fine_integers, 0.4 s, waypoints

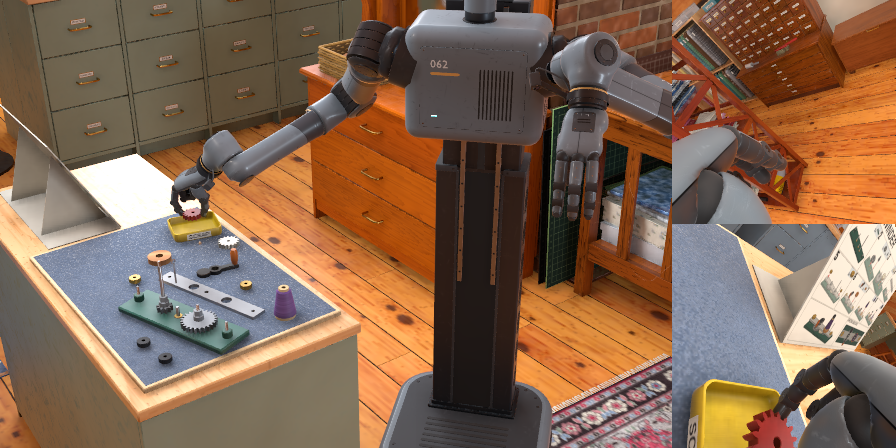R 53 -695 70, -24 -2 -97, -5 -100 4, 23, tips 17 21 124, 26 76 125, 6 45 64, -14 43 57. L 563 217 440, 0 1 -100, -100 1 0, 96, tips 17 13 122, 29 -106 123, 6 -107 125, -18 -107 121. Base. Camera 1977 252 1094, -85 -26 -45, -27 96 -3
5290,-69480,7030,30879,-764,-3761,2319,1707,2054,12364,2615,7561,12471,560,4483,6368,-1358,4309,5662,56268,21708,43975,-22093,22263,122,9600,1694,1268,12195,2906,-10599,12348,560,-10691,12459,-1799,-10702,12099,0,0,0

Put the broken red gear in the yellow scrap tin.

5422,-69349,4104,30878,-755,-3758,764,1939,3664,12049,2521,6030,12181,560,4440,6394,-1344,4270,5660,56285,21707,43966,-22095,22263,129,9600,1694,1268,12195,2906,-10599,12348,560,-10691,12459,-1799,-10702,12099,1,0,1
